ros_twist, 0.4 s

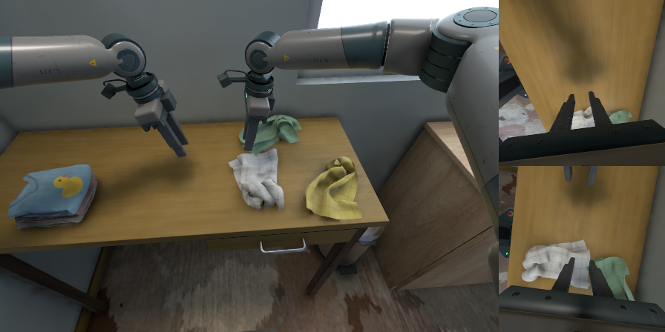R 655 -44 928, 0 15 -99, 100 0 0, 35. L 626 140 950, -1 -24 -97, 100 0 -1, 35. Base. Head -5 49. Camera 135 -6 1419, 65 -5 -75, -8 -100 0

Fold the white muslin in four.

right_twist: {linear: {x: 0.003, y: 0.005, z: -0.008}, angular: {x: -0.04, y: -0.05, z: 0.41}}
right_gripper: {position: 0.038}
left_twist: {linear: {x: 0.006, y: -0.002, z: -0.003}, angular: {x: -0.02, y: 0.02, z: 0.09}}
left_gripper: {position: 0.035}
cmd_vel: {linear: {x: 0.000, y: 0.000}, angular: {z: 0.000}}
head: {pan: 0.00, tilt: 0.00}
